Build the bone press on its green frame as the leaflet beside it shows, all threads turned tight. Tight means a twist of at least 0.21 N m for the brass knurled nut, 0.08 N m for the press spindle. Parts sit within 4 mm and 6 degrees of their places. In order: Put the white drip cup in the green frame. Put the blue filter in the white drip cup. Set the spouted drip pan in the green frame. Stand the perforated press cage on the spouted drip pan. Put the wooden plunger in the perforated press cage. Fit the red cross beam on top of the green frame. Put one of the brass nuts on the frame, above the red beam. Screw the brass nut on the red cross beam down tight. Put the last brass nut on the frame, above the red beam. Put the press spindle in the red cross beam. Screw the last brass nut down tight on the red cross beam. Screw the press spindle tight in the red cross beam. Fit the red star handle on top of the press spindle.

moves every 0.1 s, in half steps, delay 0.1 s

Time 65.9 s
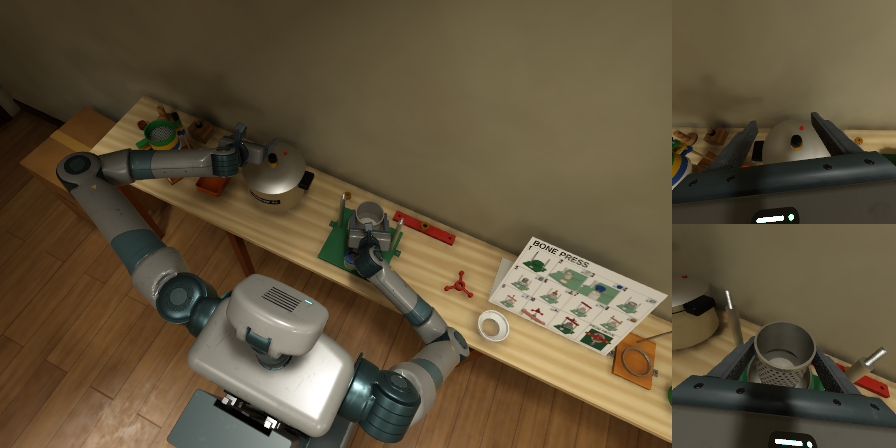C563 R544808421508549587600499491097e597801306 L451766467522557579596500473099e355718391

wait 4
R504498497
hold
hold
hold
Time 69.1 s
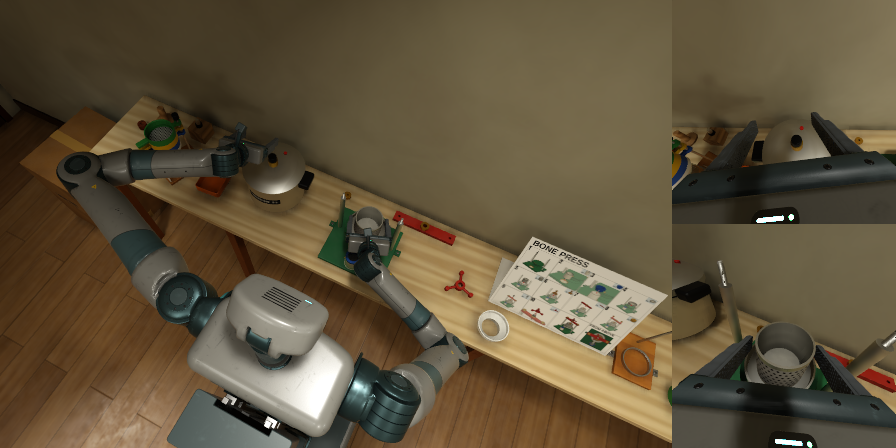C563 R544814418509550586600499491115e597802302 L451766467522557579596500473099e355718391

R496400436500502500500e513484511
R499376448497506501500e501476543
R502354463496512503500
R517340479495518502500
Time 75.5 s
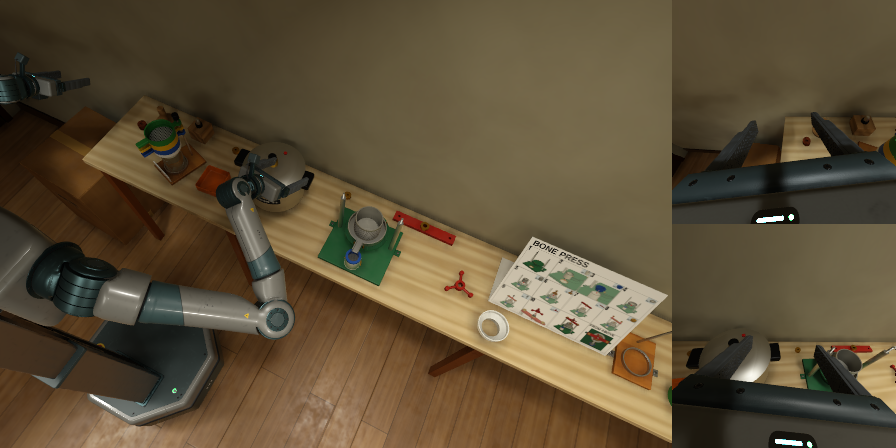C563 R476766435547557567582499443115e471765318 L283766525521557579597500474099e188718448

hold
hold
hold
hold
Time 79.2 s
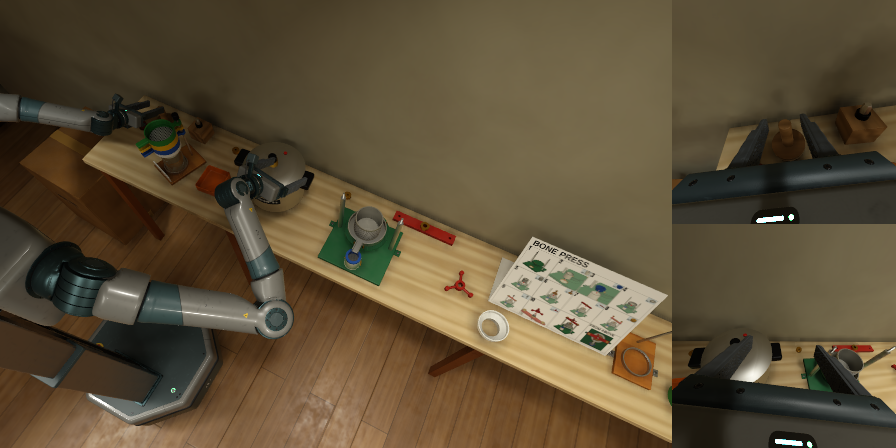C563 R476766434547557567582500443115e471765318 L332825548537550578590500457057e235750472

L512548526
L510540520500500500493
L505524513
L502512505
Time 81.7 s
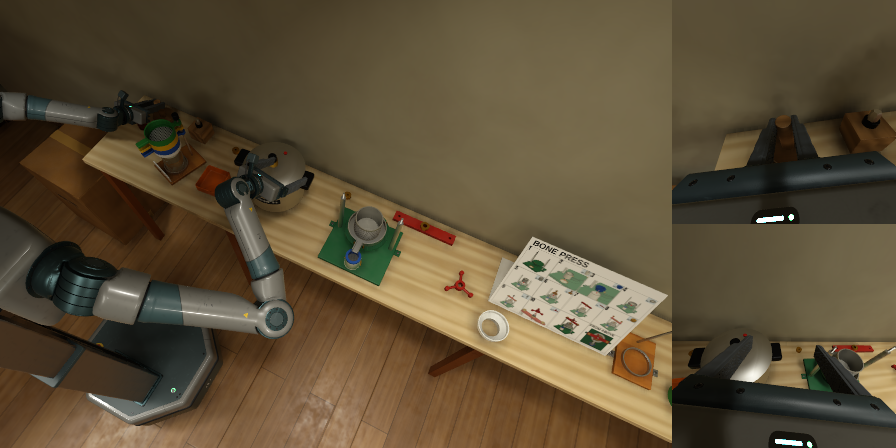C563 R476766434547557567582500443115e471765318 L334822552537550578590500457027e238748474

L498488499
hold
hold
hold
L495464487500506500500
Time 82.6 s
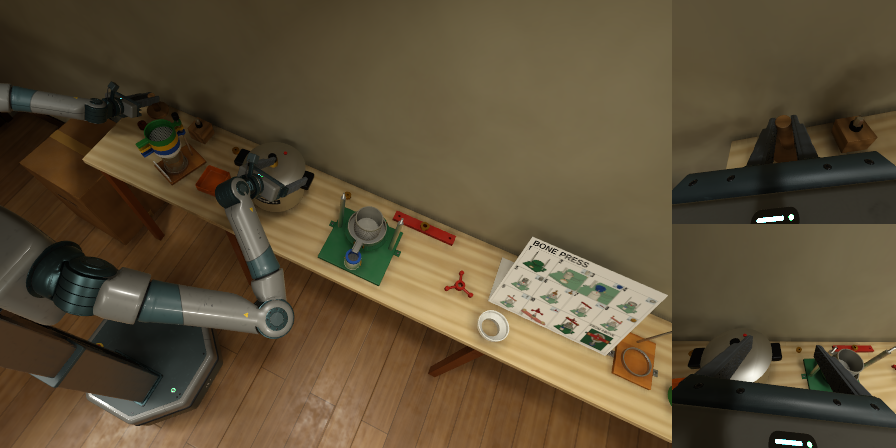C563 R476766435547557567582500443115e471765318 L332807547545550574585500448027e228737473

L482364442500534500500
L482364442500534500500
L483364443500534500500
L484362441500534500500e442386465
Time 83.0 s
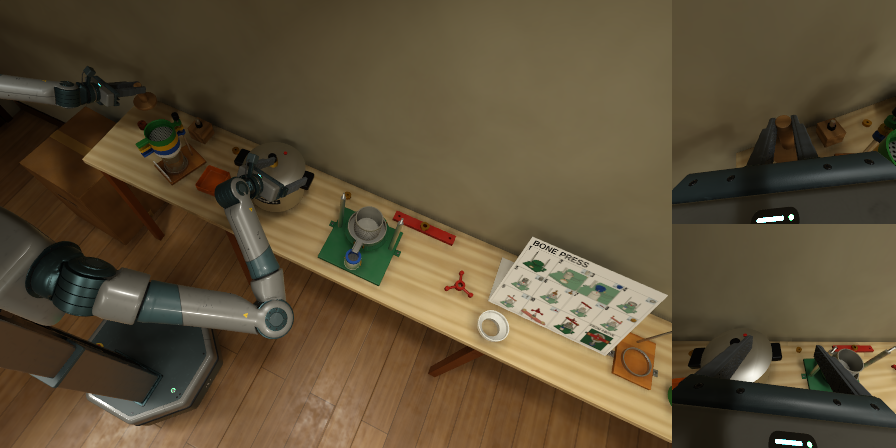C563 R476766435547557567582500443115e471765318 L329785538558550564574500433027e215721468

L482364442500534500500e446382460
L482372445500532500500
L483388452501528498500e466402461
L490422466501520498500e482432473
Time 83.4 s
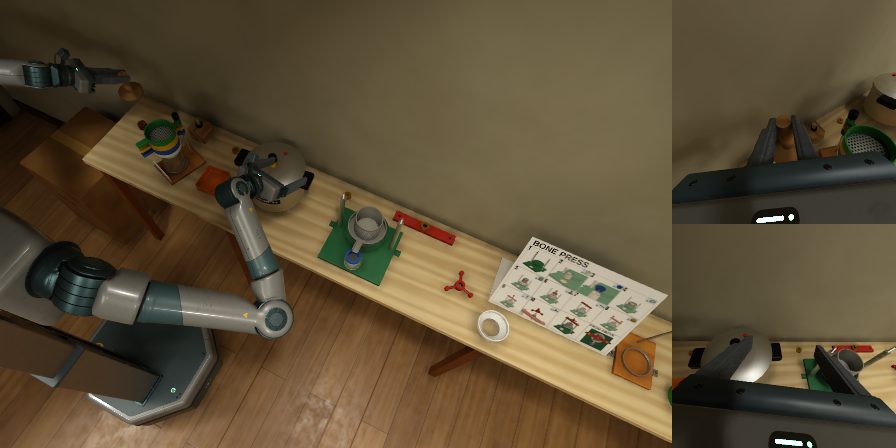C563 R476766434547557567582500443115e471765318 L327765529569550553561500421027e206703461

Le494462486
hold
hold
L498496499
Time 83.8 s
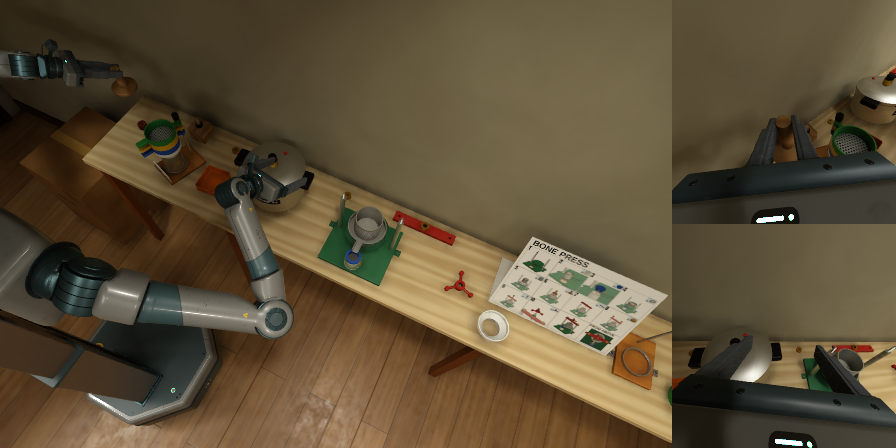C563 R476766435547557567582500443115e471766318 L326760528571550549557500418027e205698459

hold
hold
B500498500
B501494500
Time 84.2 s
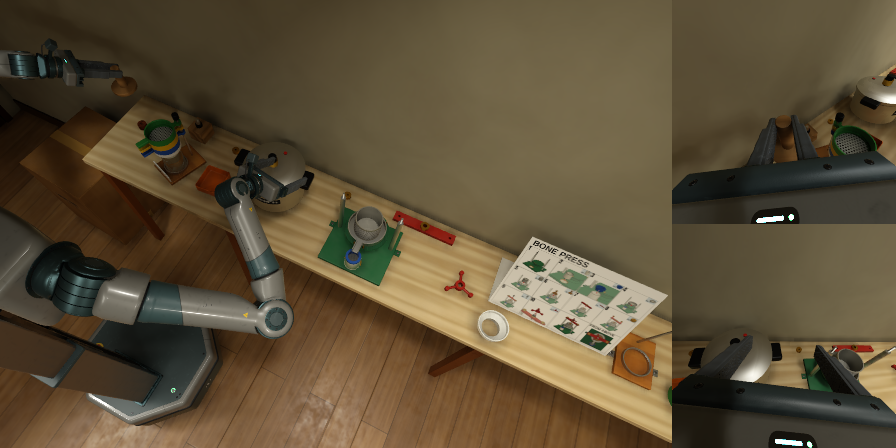C563 R476766434547557567582500443115e471766318 L326760527571549549557500418027e205698459

B502488500
B502481500
B502474499
B503467499
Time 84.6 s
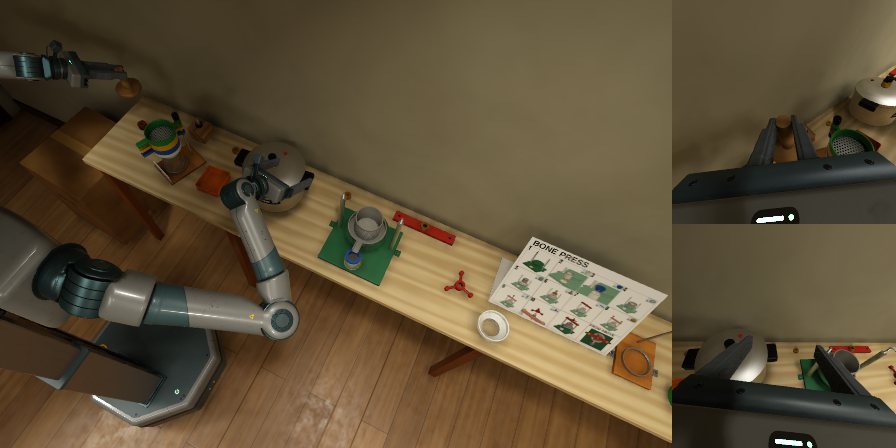C563 R483766432547557567582499443115e478766315 L333760525572549549557499418027e213698457

B504461499
B505456500
B506452500
B506447499
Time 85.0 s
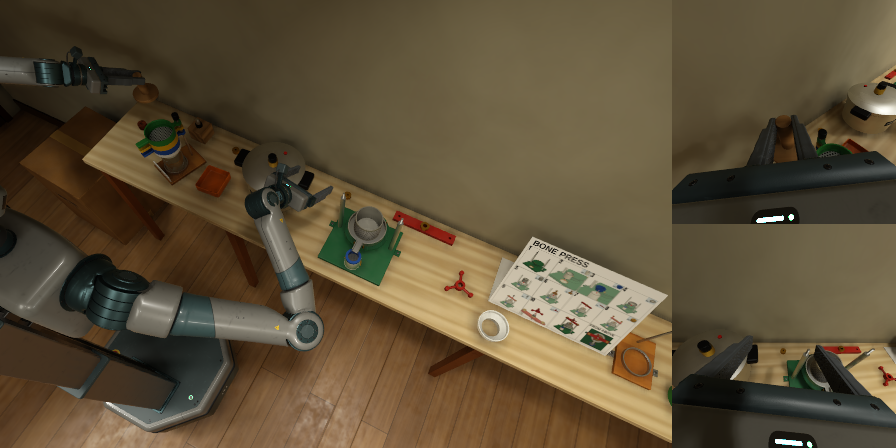C563 R501766426547557567582499443115e496766309 L351760519572549549557500418027e231698451

B506443499
B507439499
B508435499
B508432499
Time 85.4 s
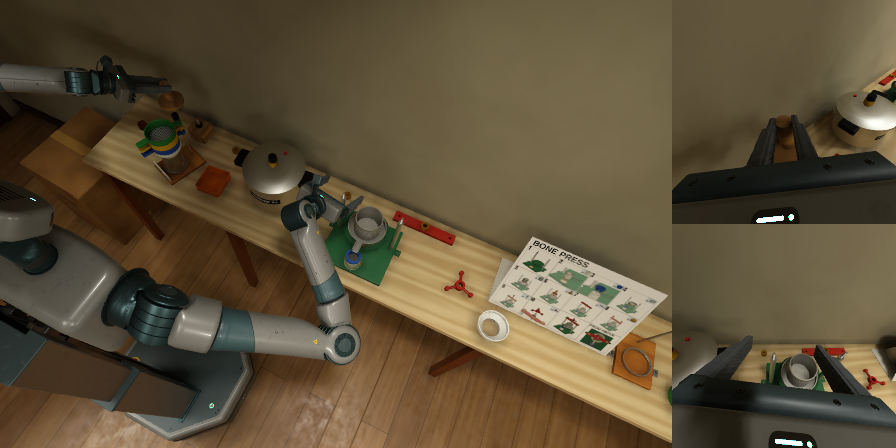C563 R527766417548557567582499442115e521766300 L377760510572549549557500418027e256698443

B507430499
B507429499
B508428499
B508428499
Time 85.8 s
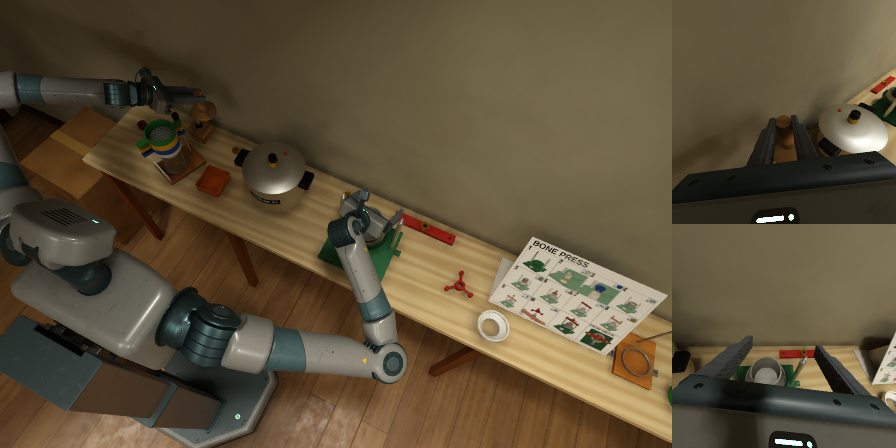C563 R557766406548557567582500442115e550766289 L407760500572550549556500417027e286698433

B508428499
B508429499
B508430499
B507432499
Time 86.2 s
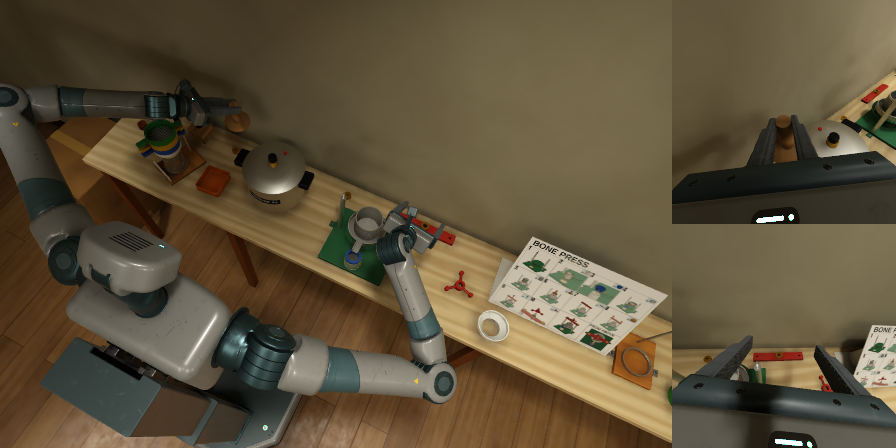C563 R587766395548557567581500442115e580766279 L438760490572550549556500417027e316698423

B507435499
B507438499
B507442499
B506446499
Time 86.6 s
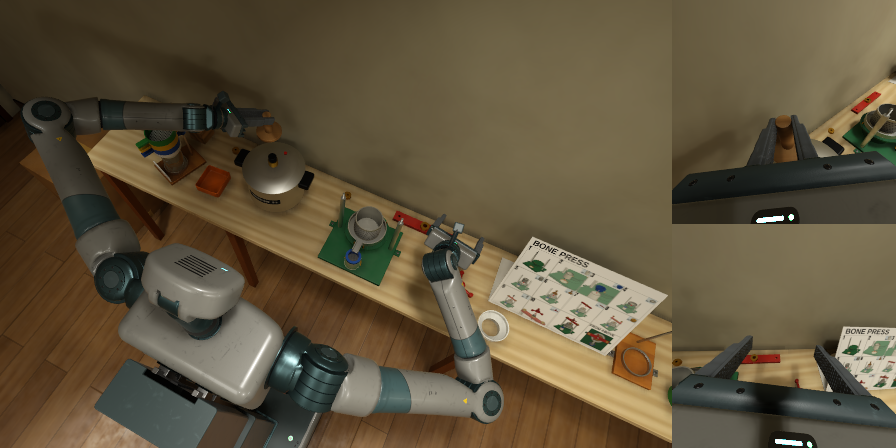C563 R613766385548557567581500442115e606766269 L464760480572550549556500417027e342698414

B505451500
B505456500
B504462499
B503468499
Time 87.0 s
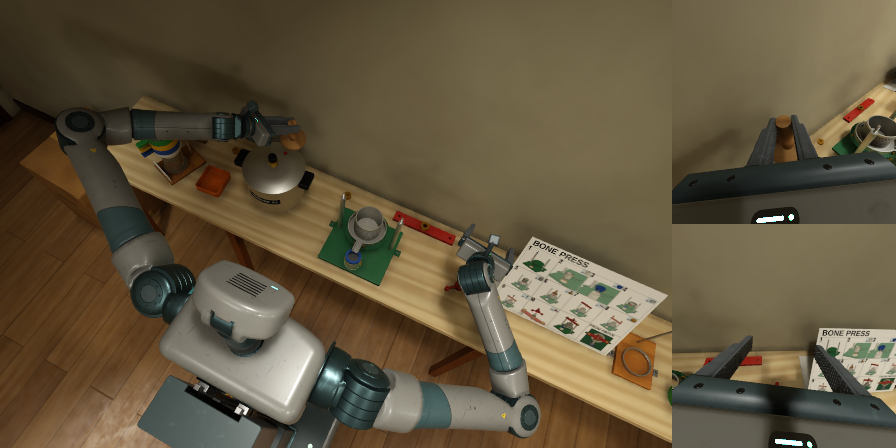C563 R632766378548557566581500442115e624766262 L483759474572550548556500417027e361698407

B503474500
B503480500
B502487500
B501494500
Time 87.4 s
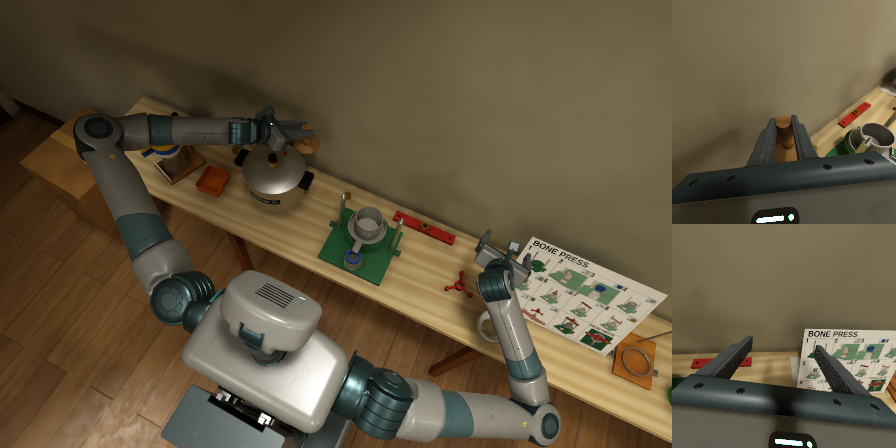C563 R641766375548557566581500442115e633766259 L492760471572550548556500417027e370698404

hold
hold
hold
hold
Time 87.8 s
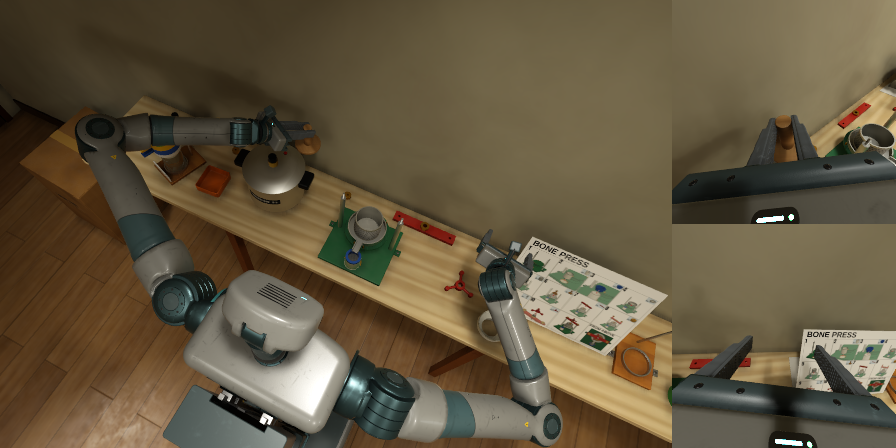C563 R640766375548557566581500442115e633766259 L492760471572549548556500417027e370698404

hold
L524482474500502500500e510504507
L548468452500504500500e518506513
L574458427500506500500
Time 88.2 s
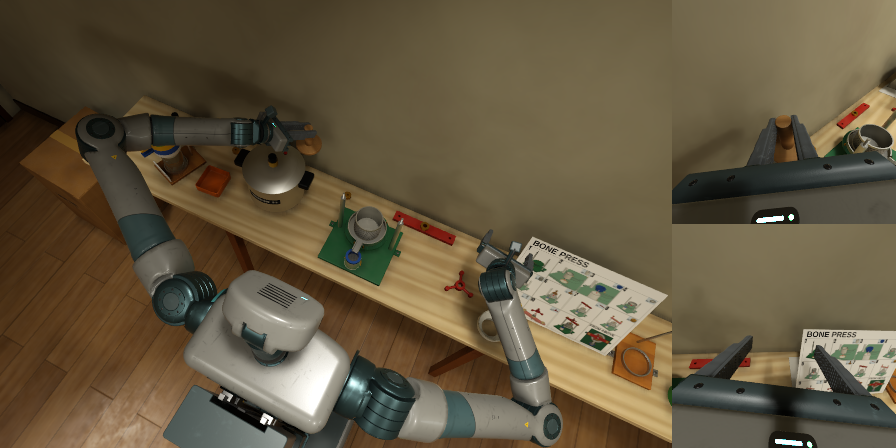C563 R640766375548557566581500441115e633766259 L495758468573550548555500417027e371699405

L587456413500506500500
L597462405500508500500
L601470402500508500500
L603482399500508500500
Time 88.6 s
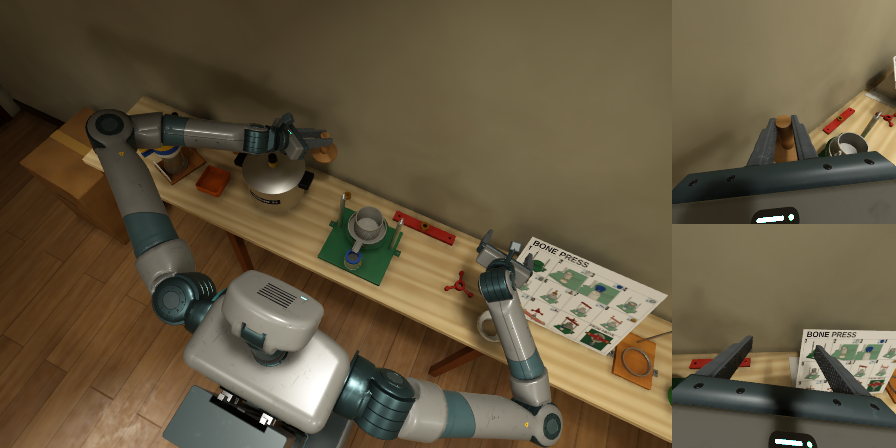C563 R641766375548557566581500441115e633765259 L510752454574550545552500415027e379697409

L601492398500508500500
L600506400501508498500
L598524403501510498500
L591548409
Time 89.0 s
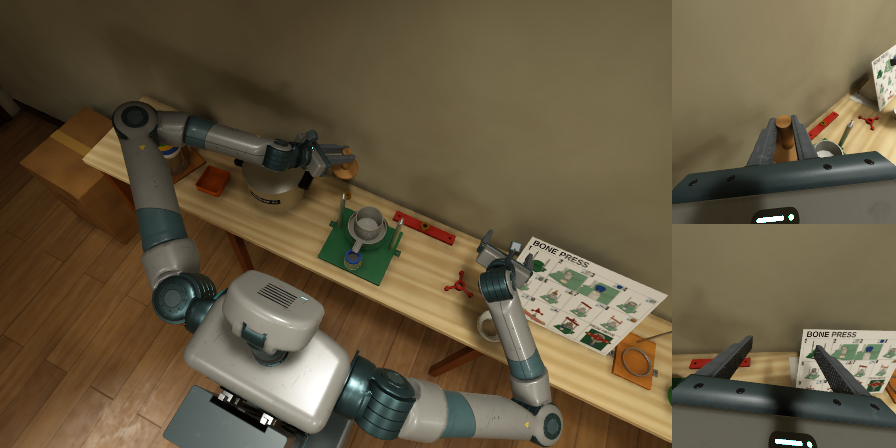C563 R641766375548557566581500441115e633765259 L527752438576550542548500412027e394698416

L583570416498508499500
L573590424498508499500
L563604435500508500500
L554612444501508498500
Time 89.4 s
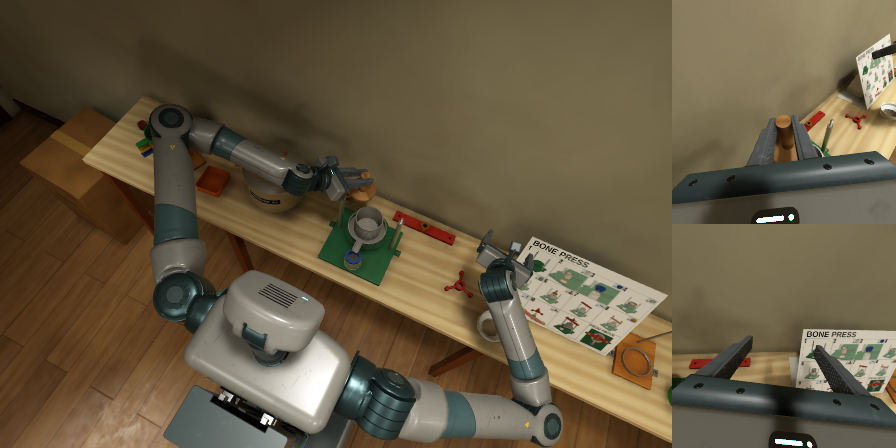C563 R641766375548557566581500441115e633765259 L540766425577551538544500410027e409709422

L546614451501508498500
L534604463
L519590474
L507558486
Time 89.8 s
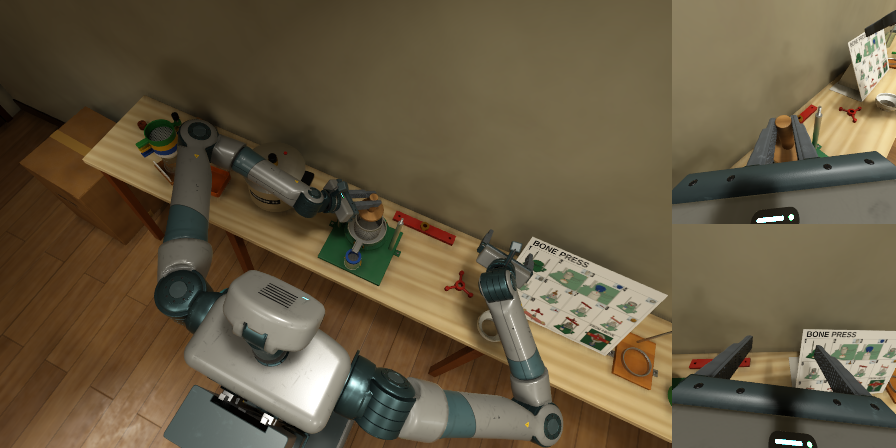C563 R641766375548557566581500441115e633765259 L547784419579550536541500409027e418725424

L499530493
hold
hold
L498498499
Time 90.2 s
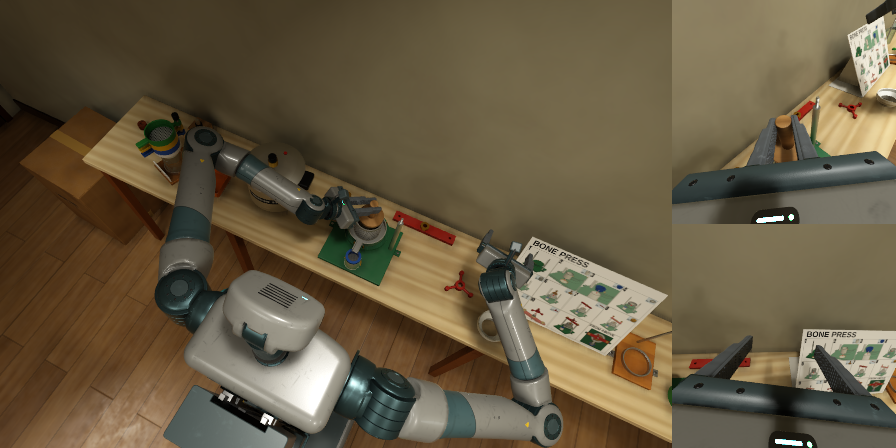C563 R641766375548557566581500441115e633765259 L548788418579550536541500409027e419729424

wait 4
L496498500
hold
hold
L493506501
L491514500
L491522500
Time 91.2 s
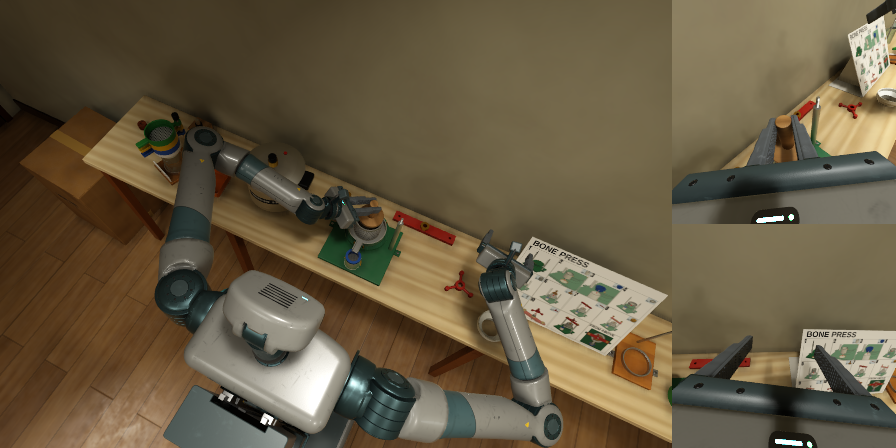C563 R641766375548557566581500441115e633765259 L547789418579550536541500409027e418730424

L493526501
L496534500
L496544498
L497554496
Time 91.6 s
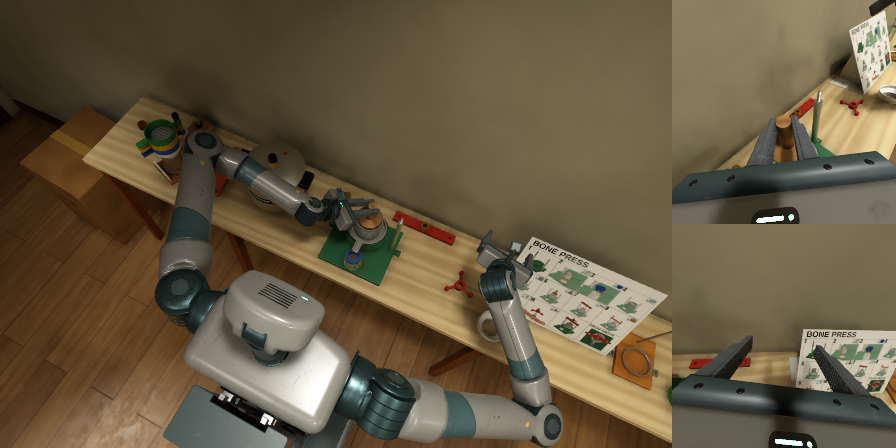C563 R641766375548557566581500441115e633765259 L547794419579550536541500409027e418734423

L496560498
L496560498
L496558498
L498546499
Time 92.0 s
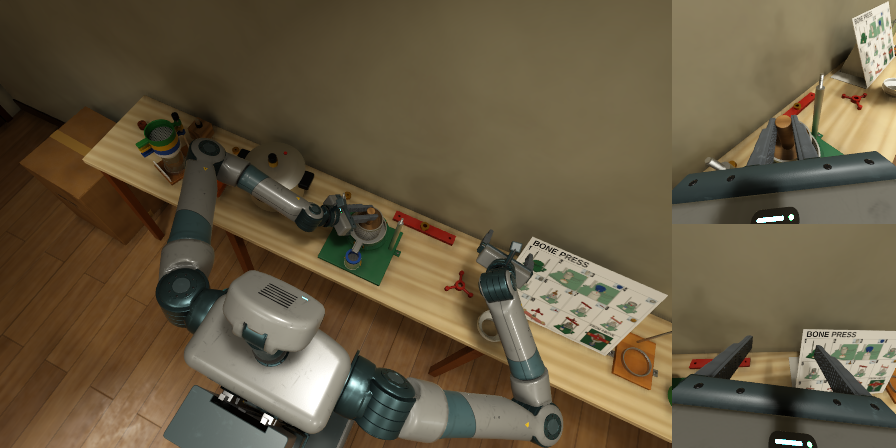C563 R641766375548557566581500441115e633765259 L547804418579550536541500409027e418743422

L498534499
L497520496
L496508498
hold
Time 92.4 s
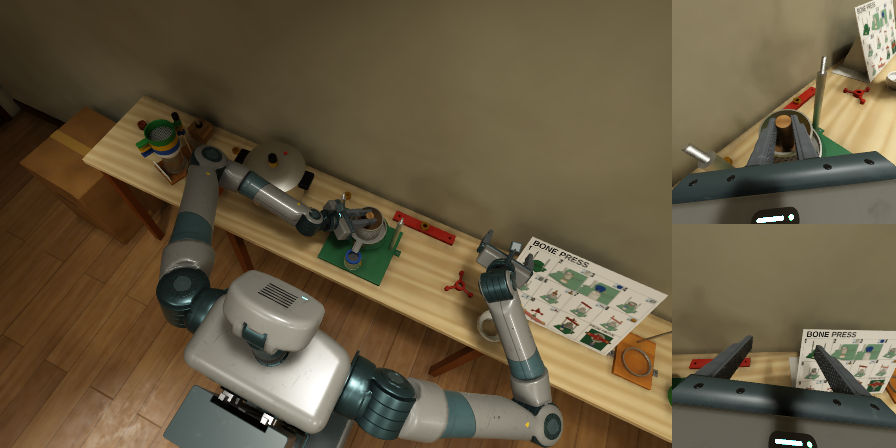C563 R641766375548557566581500441115e633765259 L547809418579550536541500409027e418746421

hold
L498498499498500499515
hold
hold
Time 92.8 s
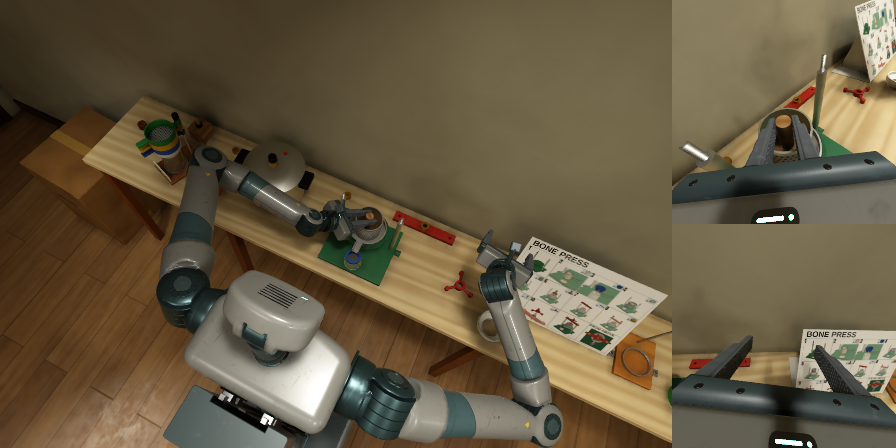C563 R641766375548557566581500441115e633765259 L547810418579550535541499409042e418746421

L496498498500500500500
hold
hold
R480522519500492500493 L484472492
R460552541500484500500 L469442487
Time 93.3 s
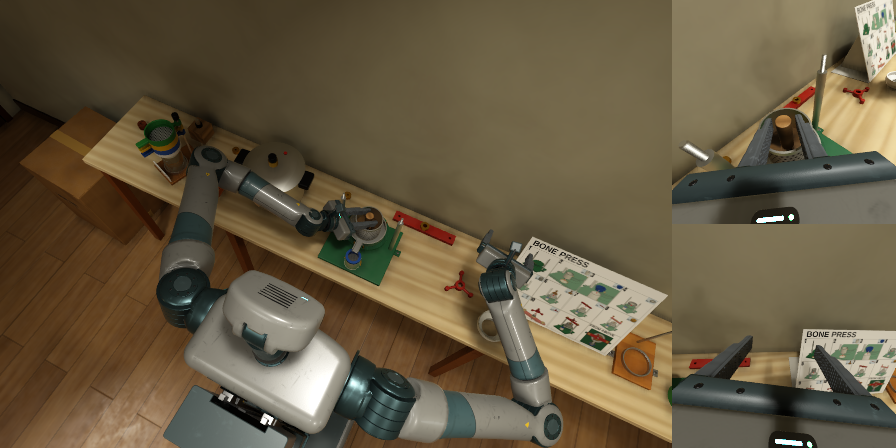C563 R640767376548557567582500442108e633766259 L546809418579550535541499409042e418746421

R439584566502474501493 L459406484499496502500e474422512
R426604579502470501500 L455384487498490504500
R417616588502466501493e459576533 L450370502495478506500
R413620591503464499500e456576536 L438370523492470507500
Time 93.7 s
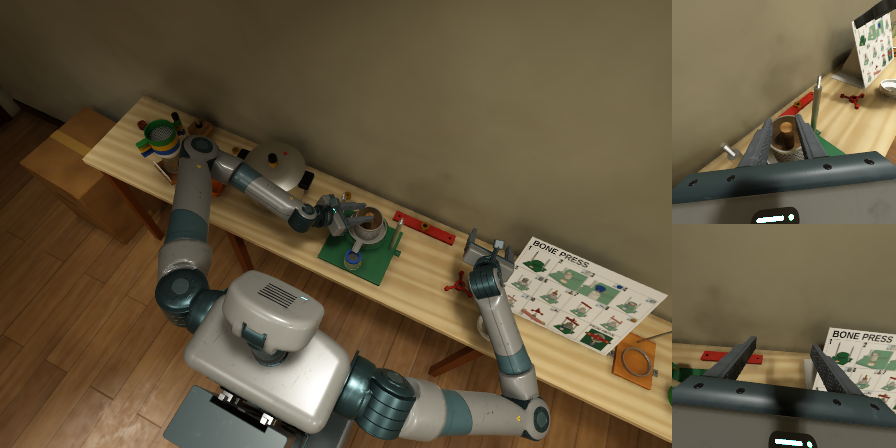C563 R630783388536557574590500456094e628775263 L539792416576552539546499411042e414732423

R413622591504464500493e452572534 L409396549494464508500
R413620591507464499500e451568536 L379430570495462506500
R411620592508464497493e450564538 L356456585498462504500
R412620593510464498500e452560543 L348468593499462502500
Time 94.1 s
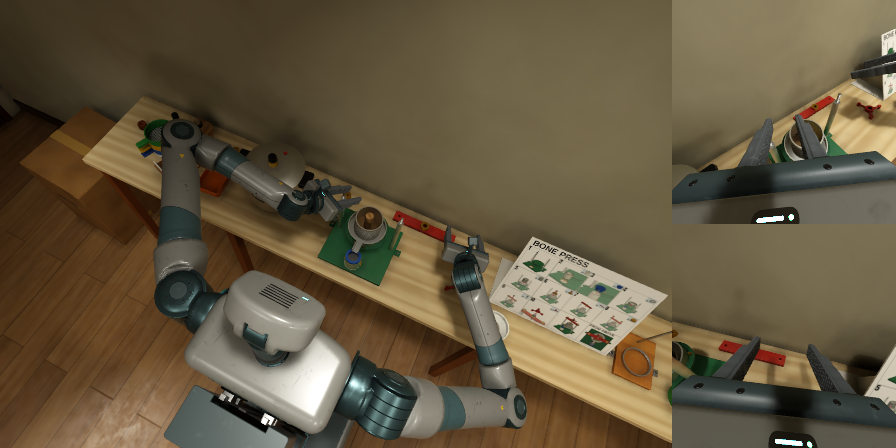C563 R616803403521555581597501475080e621787269 L522778426565556551563498422042e402719421

R416620590510466498493e452554548 L346472596499462502500
R427618587510470498500e461540552 L347474595499462502500
R448606575508478497493e472522553 L346472592499462502500
R469588558505486498500e487504549 L344474587501462503500
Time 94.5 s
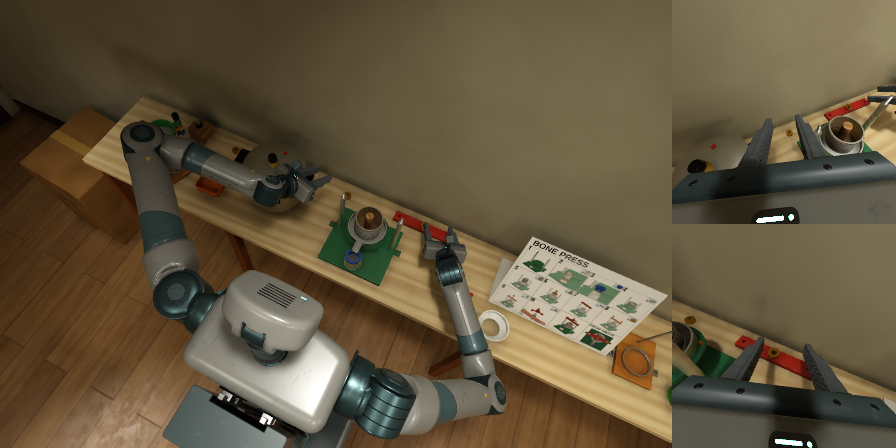C563 R604823418507551586600501492066e614794277 L497774442553556564578498437042e380716413

R485556535503492499492e496496536 L342472583501462503500
R495528515e501494521 L342472581501462503500
Re502496510 L344472582499462502500
L348472579499462502500
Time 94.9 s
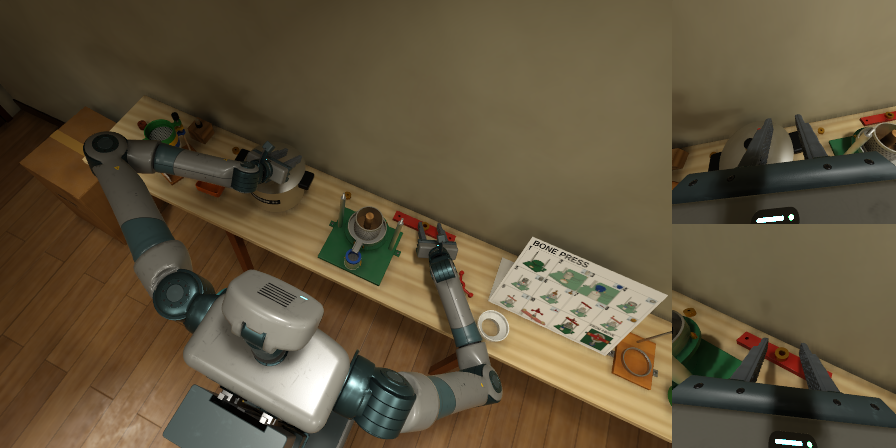C563 R602830423504550587600500495058e613794280 L471770456537557573589499455042e363715402

L361476575499466502500
L383478563501472503500
L422484542502482501500
hold
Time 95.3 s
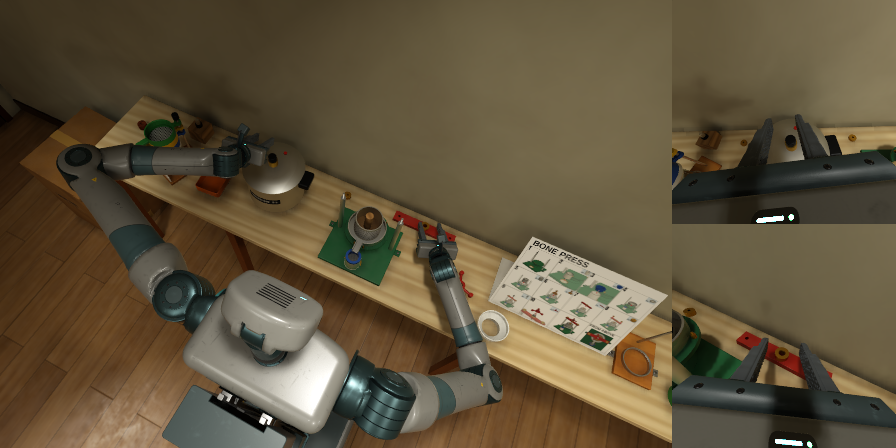C563 R602830423504550587600500495058e614794280 L451767468524557578596499471042e353716394

L487494505500496500500
L498496499
hold
hold
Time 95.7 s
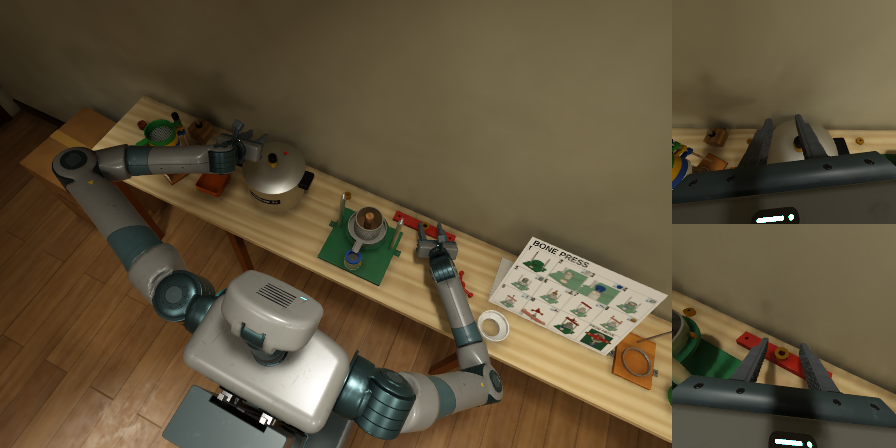C563 R602830423504550587600500495058e614794280 L449766469523558578596499472042e352716393

R501522512
R503544526501502498500
R503560535e478512540
R503560535501502498491e483504543
